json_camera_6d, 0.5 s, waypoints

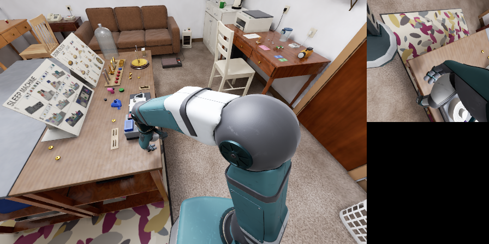R -120 98 657, 42 21 88, -73 66 19, 44, tips 15 17 124, 24 76 125, 6 76 125. Base. Head 7 50. Camera 653, 0 -65 -76
{"arm": {"position": [-0.120, 0.098, 0.657], "rotation": [0.541, 0.723, -0.430, -0.730, 0.658, 0.187], "gripper": 0.044, "thumb": [0.015, 0.017, 0.124], "index": [0.024, 0.076, 0.125], "middle": [0.006, 0.076, 0.125]}, "base": [0.000, 0.000, 0.000], "head": [0.118, 0.865]}

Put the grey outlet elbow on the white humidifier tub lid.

{"arm": {"position": [-0.141, 0.091, 0.670], "rotation": [0.921, 0.164, -0.354, -0.215, 0.970, -0.111], "gripper": 0.045, "thumb": [0.015, 0.017, 0.124], "index": [0.024, 0.076, 0.126], "middle": [0.006, 0.077, 0.125]}, "base": [0.000, 0.000, 0.000], "head": [0.120, 0.865]}
